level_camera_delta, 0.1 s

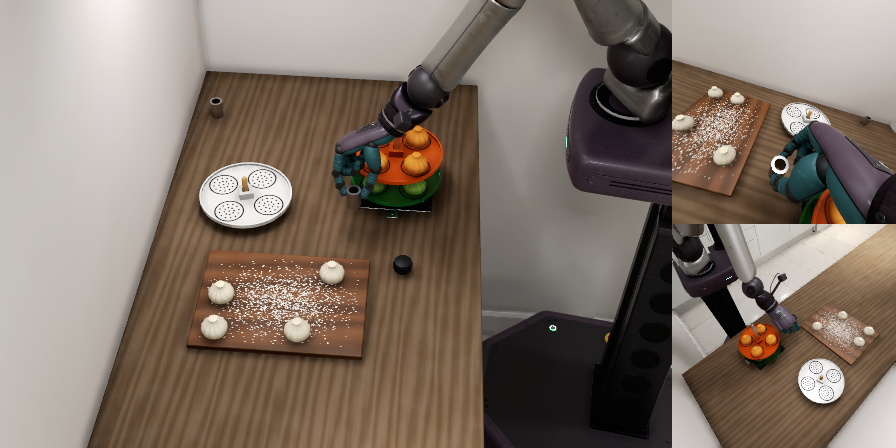R 28 1193 1286, -8 93 -36, -98 0 22, 12, tips 15 26 124, 15 62 125, 7 43 69, -9 40 61, -21 39 56. Base. Camera 1309, 0 71 71, 100 0 0

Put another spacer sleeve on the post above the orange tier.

R517447526500508500488t501512497i502489497m500500497r500500498l500501498 B500500500
